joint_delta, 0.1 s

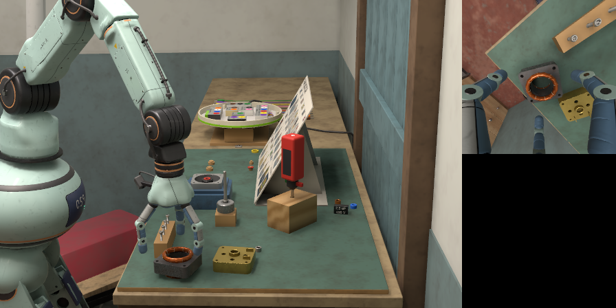R joints 42 41 95 5 40 -71, 393 -365 85, 1 -1 -100, 90 43 0, 114, tips 0 -65 147, 56 33 147, -56 32 147. Torso joints 306. Base. Camera 614 -1718 693, -7 95 -29, 100 6 -2

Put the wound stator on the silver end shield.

R498527496503476498501t500500500i500500500m500500500 B500500500
